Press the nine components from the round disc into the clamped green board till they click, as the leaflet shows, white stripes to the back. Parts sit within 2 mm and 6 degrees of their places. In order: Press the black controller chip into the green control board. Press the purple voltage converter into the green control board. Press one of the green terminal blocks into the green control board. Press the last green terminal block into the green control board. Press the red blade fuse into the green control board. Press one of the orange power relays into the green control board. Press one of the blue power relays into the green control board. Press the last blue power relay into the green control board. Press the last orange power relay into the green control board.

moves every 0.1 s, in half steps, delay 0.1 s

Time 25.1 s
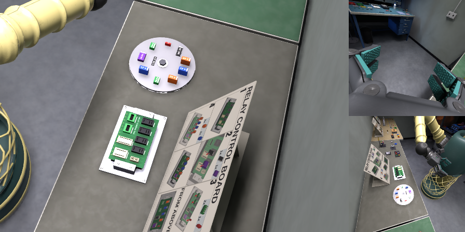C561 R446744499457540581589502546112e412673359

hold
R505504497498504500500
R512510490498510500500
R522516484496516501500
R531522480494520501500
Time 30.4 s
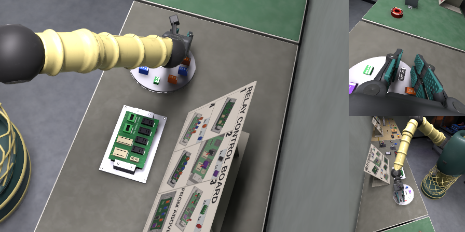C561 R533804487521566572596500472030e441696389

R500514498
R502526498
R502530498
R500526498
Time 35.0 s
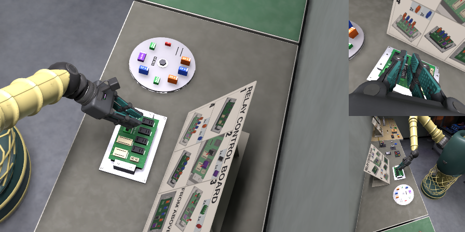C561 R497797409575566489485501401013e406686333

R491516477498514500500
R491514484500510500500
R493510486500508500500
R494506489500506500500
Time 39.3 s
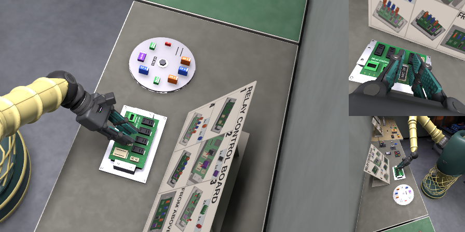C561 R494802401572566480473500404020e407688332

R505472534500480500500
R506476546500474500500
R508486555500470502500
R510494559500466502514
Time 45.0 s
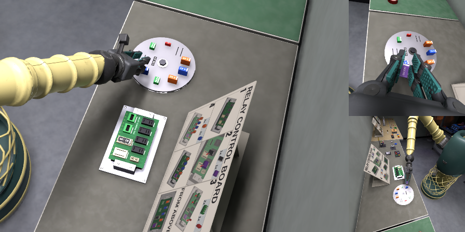C561 R501798457546568557578500437019e417680355

R491498428500536500500
R489496428500538500500e469508446
R489496428498538500500e471504457
R491498428498538500500
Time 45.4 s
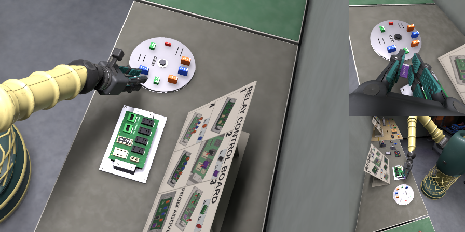C561 R499797441560568542557500418019e411684340

R491498428500538500500
R489498426500538500500
R489498428498540502500
R491496428498540502500
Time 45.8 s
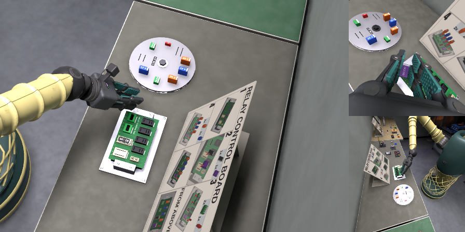C561 R496797425569568524532500405019e405686331

R490498432498538500500
R490498432498536500500
R492498435500534500500e483492494
R492500441500532500500
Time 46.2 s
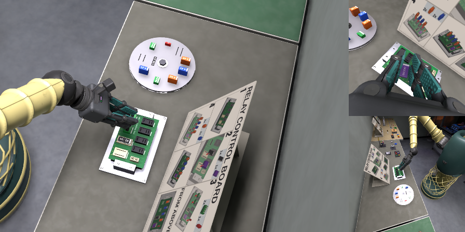C561 R494796409573568504505500400019e400686326

R493504447498530500500
R494508452498526500500
R496514460498520500500
R496516471500516500500
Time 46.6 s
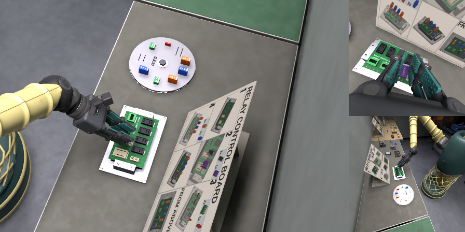C561 R492798398572568488484500401019e398686325

R496516479500514500500
R496514481500512500500
R497510485500508500500
R498506489498506500500
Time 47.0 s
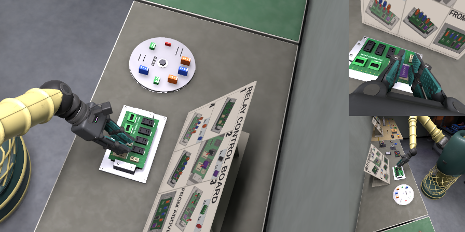C561 R492801393571568482475500403019e399688324

R499504494
hold
hold
hold
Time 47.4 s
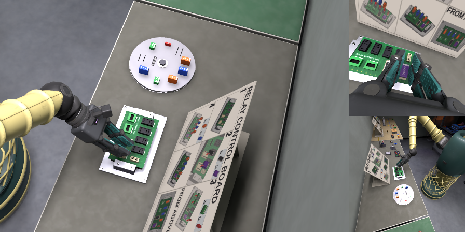C561 R491802392570568480473499404019e399688324

R500500502502500500500
R500504502
hold
R500504500
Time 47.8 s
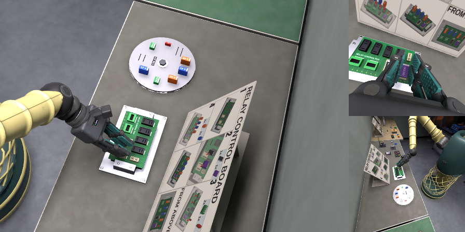C561 R491802392570568480473500404019e399689324

R500504502
R500506502
hold
R500502500
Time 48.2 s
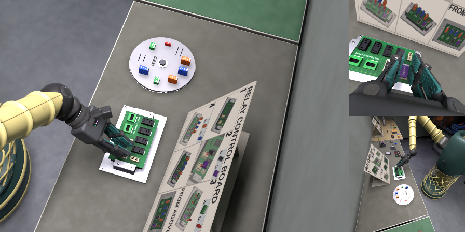C561 R491804392570568480473500404019e400689324

hold
hold
R500508500
R500514500
R500516500
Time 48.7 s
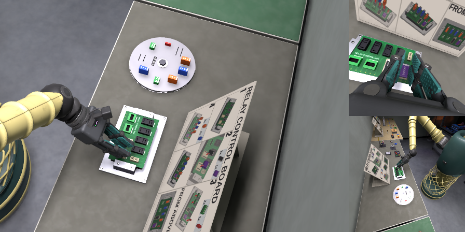C561 R491804392571568480473500404019e400690323

R500516500
R500506500
R500498500
R500496500
